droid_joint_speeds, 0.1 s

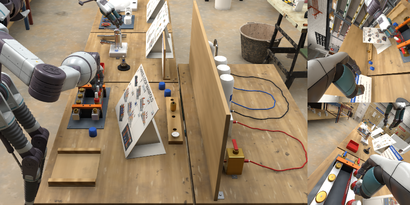R joints 92 48 -106 126 67 -39 3, 458 -12 132, 0 -1 -100, 17 98 -1, 25, tips 21 35 153, 29 80 154, 5 81 155. L joints 84 93 -76 132 76 -35 -19, 546 366 341, 45 13 -89, -54 83 -15, 36, tips 21 -30 153, 30 -86 154, 6 -86 154. Torso joints 543. Base. Camera 732 -1712 1185, 2 83 -56, 100 -2 1

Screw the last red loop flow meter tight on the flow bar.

[0.14, -0.14, -0.10, -0.29, 1.31, -0.11, -1.95, 0.79, 0.000, 0.000, 0.000, 0.000, 0.000, 0.000, 0.000, 0.000, 0.000, 0.00, 0.00, 0.00, 0.01, -0.02, -0.01, 0.02, 0.70, 0.000, 0.000, 0.000, 0.000, 0.000, 0.000, 0.000, 0.000, 0.000, 0.000, 0.000, 0.000, 0.00]
